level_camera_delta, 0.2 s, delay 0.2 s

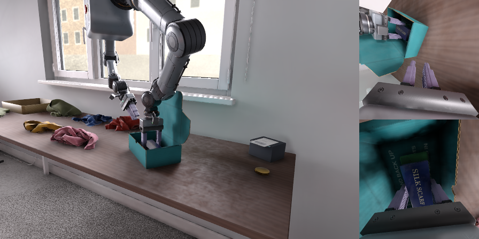R -115 335 908, 0 100 0, -88 0 -48, 57. L -231 255 1129, 51 69 -51, -47 72 51, 22. Base. Camera 387, 1 23 97, 100 -4 0

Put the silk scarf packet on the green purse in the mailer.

R500515500500500500516 L500500500 B500500500
